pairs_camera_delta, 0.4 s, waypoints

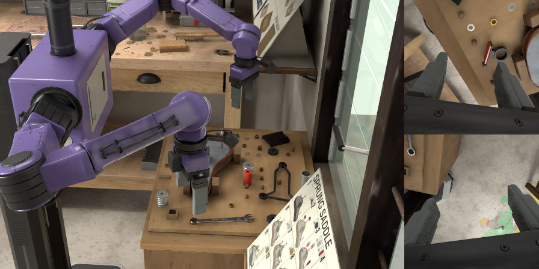R -24 131 1206, 0 85 53, 36 49 -79, 94. L 130 -111 1759, -2 84 54, -63 41 -66, 64. Base. Camera 1793, 1 -85 -53

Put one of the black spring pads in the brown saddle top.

R: position x=+0 y=+0 z=+0 rotation rx=+0.1 ry=+0.0 rz=+0.0 | L: position x=+97 y=+118 z=-37 rotation rx=-0.2 ry=+8.4 rz=+4.7 grip=-8 | base forward=+0 left=+0 turn_left=+0.0
